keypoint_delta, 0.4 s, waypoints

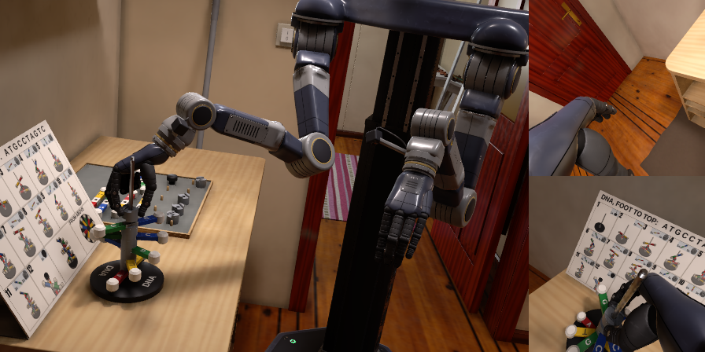R -207 497 1042, 3 94 -33, -99 0 -10, 24, tips 15 26 125, 24 63 126, 7 65 126, -10 42 56, -22 41 51. L 292 466 952, 0 100 0, 41 0 91, 96, tips 15 12 123, 21 -106 124, 4 -106 125, -13 -107 122, -28 -104 102. Base. Camera 1417, 4 35 93, 99 -12 0

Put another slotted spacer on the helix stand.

R500512500486499498515499501t503514496i499491497m500494497r500500500l500500500 L500500500500500500500500500 B500500500
